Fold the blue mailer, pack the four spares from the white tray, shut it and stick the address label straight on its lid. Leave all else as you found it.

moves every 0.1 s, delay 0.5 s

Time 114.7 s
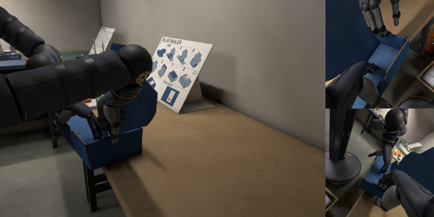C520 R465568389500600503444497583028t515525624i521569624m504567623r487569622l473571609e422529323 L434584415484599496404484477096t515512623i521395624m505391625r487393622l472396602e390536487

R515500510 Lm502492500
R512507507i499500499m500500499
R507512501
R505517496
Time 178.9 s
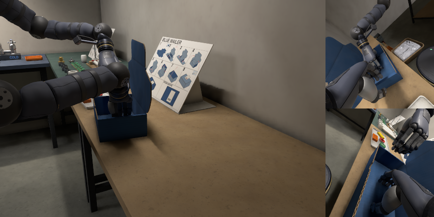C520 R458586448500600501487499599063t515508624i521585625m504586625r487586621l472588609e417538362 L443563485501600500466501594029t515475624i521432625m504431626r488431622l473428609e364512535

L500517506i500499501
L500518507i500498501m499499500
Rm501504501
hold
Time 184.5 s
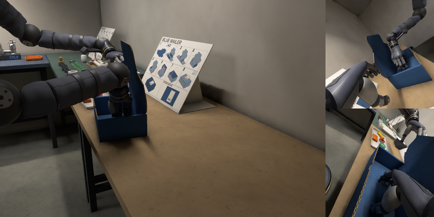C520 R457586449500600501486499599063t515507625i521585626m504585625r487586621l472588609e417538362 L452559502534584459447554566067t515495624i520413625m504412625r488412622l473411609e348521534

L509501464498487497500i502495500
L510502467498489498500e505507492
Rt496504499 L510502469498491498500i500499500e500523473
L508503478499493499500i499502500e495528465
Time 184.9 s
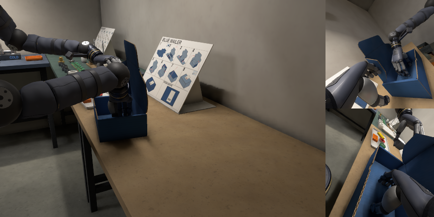C520 R457586449501600501486499599063t515507625i521585626m504586625r487586621l472588609e417538362 L448560489545582464436557551067t515495624i520414625m504412625r488412622l473411609e336525532

L505503490e496516479
Ri499500500 L502502505501502500500m500498500e502494507
Rt497503500 L499501519501506501500r500499500e506478529
Rm500503501 L497500530501508503500e503477529
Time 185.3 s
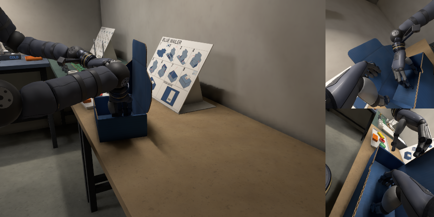C520 R458586449500600501487499599063t515508625i521585626m504586625r487586621l472588609e417538362 L452559475554579470431561538069t515495624i522410625m504413625r488412622l473411609e336530527

Rt498502501i499499500 L495500534502510503500e498487515
L495501536502513503500e499494507
Rm500503502 L497502537502515503500m499500500
L503501537502516503500m500501500
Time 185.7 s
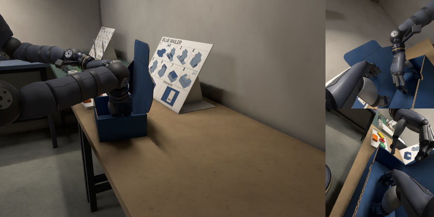C520 R458586448500600501486499599063t514509624i521586626m504587625r487586621l472588609e417538362 L452560475553579470431561539068t515495624i521412625m504412625r488412622l473411609e336529527

L505500529502514502500
Rt498502500i501500500m500503501 L504500515
Rt498503500 L502501504500502501500
hold
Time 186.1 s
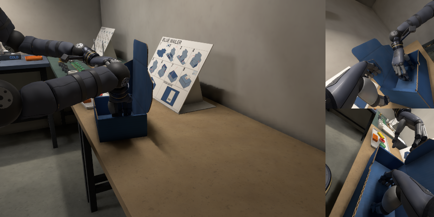C520 R458586449501600501486500599063t514509624i520586625m504586625r487586621l472588609e417539362 L448560490544582464437557553068t515495624i521412625m504411625r488412622l473411609e337525532

hold
Rt499502500
L499501500500497500500
Rm499503501 L492499499499491499500
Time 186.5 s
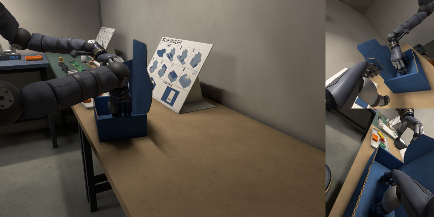C520 R458586449501600501486499599063t515508625i521585626m504586625r487586621l472588609e417539362 L449559497538583460444556561068t515495624i521412625m504412625r488412622l473411609e342523533

L486496498499486498500
L483495498499484498500
L484495498499484497500
L485496498498484497500
L487497498498485498500e476489507
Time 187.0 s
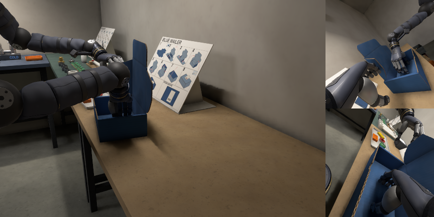C520 R458586449500600501486499599063t515508624i521585625m504586625r487586621l472588609e417539362 L448559497540583461442556559068t515495624i521412625m504412625r488412622l473411609e338523534

L489497498499488498500e483489507
L492496497499491498500e485498499
Rt500502500 L493496496498492498500e481512486
L491496495498490498500e471530462
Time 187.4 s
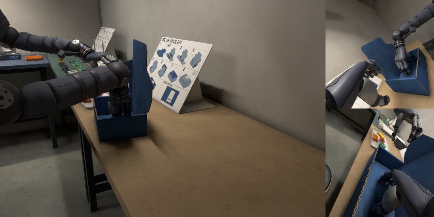C520 R458586449501600501486499599063t515508624i521585625m504586625r487586621l472588609e417538362 L441557497551581470432559543068t515495624i521412625m504412625r488412622l473411609e323521537

L487496497499486498500e464542439
L485496499499484498500e464542425
L485497500499484498500e471533423
Rm499502502 L491499501500489499500
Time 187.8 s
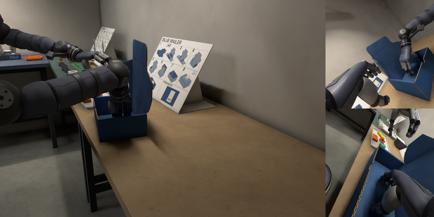C520 R458586449500600501486499599063t515508624i521585625m504586625r487586621l472588609e417538362 L436554496558578478428562530068t515495624i521412625m504412625r488412622l473411609e315520536

hold
Rt500501500
Rm499502501
hold
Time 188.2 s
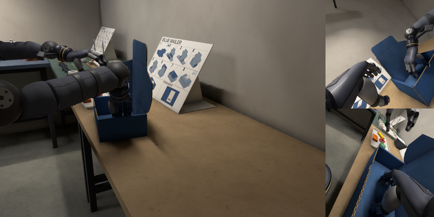C520 R458586449501600501486499599063t515508624i521586625m504586625r487586621l472588609e417539362 L430552495564576488426565513068t515495624i521412625m504412625r488412622l473411609e302536507

hold
L502500499
L503498498500501499500
Rt501502501 L503497496500502497500e500499501
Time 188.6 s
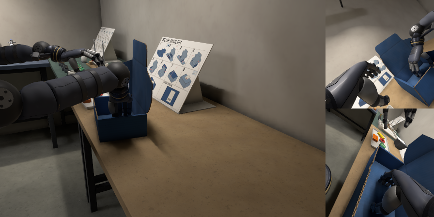C520 R458586449500600501486499599063t515508624i521585625m504585625r487586621l472588609e417538362 L428552495565575493425566508068t515495624i521412625m504412625r488412622l473411609e300538502

L503495496500503496500e500500500
L503494495499503496500
L503492494499503496500e500500502
L503490494500503495500e500500500
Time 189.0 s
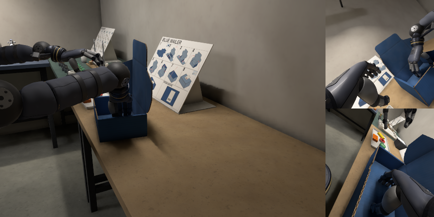C520 R458586449501600501486499599063t515508624i521586625m504586625r487586621l472588609e417538362 L428551495566575493425566509068t515495624i521412625m504412625r488412622l473411609e300538502

L504489494500503493500e500499501
Ri499499500 L504488495499502493500e500499503
Rt501502500 L504488496499501493500e500499503
L504487497499500492500e500499503
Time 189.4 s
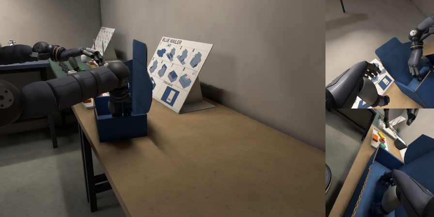C520 R458586449501600501486499599063t515508625i521586625m504586625r487586621l472588609e417538362 L429548492570571490430570511068t515495624i521412625m504412625r488412622l473411609e300537503

L504487499499500492500e500499503
L504488502499499493500
L504488504499497494500e500499503
L504490505499496495500e500499501
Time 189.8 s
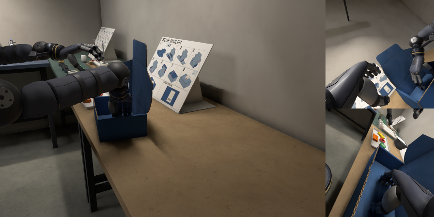C520 R458586449501600501486500599063t515508625i521585625m504585625r487586621l472588609e417538362 L430543490576564487438577513068t515495624i521412625m504412625r488412622l473411609e300537503

Ri501500499 L504493506499495496500e500499501
L504496507499494498500e500499502
Ri501500500 L504499508499494499500e500499502
L504502509499494501500e500499503
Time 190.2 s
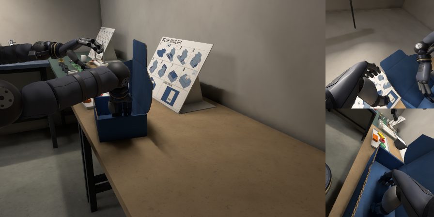C520 R458586449501600501486499599063t515508624i520585625m504586625r487586621l472588609e417538362 L431537490583555487446584512068t515495624i521412625m504412625r488412622l473411609e300537504

Rt502502500 L504506509499494503500e500499503
L503511507500494506500e500499503
L501514505500496508500e500499503
L500515503500497509500e500499503
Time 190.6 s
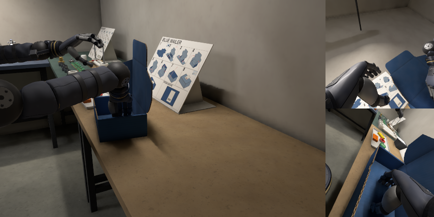C520 R458586449501600501486499599063t515508624i521585625m504586625r487586621l472588609e417538362 L432534492586550493450586506068t515495624i521412625m504412625r488412622l473411609e300536505

L500517500501499510500e500499503
L499519497501501510500e500498503
Rt502503501i499500500 L497520494501502511500e500498503
L496520492501503511500e500499503
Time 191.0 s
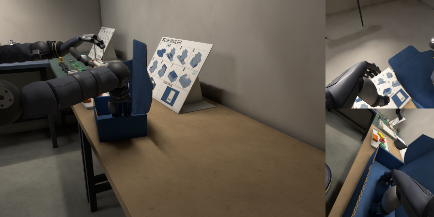C520 R458586449501600501486499599063t515508624i521585625m504586625r487586621l472588609e417538362 L432536496584555500445584501068t515495624i521412625m504412625r488412622l473411609e300536507

L496518490501506510500e500499503
L495517488501507510500e500498503
L494515486501508509500e500498503
L494513485501508508500e500499503
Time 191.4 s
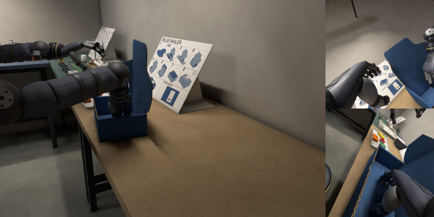C520 R458586449501600501486499599063t515508624i521585625m504586625r487586621l472588609e417538362 L431544495575566501434575501068t515495624i521412625m504412625r488412622l473411609e300535508

L494512485501509507500e500499503
L494510486500509506500e500499503
L494508487500508505500e500499503
L494506487500508504500e500499502
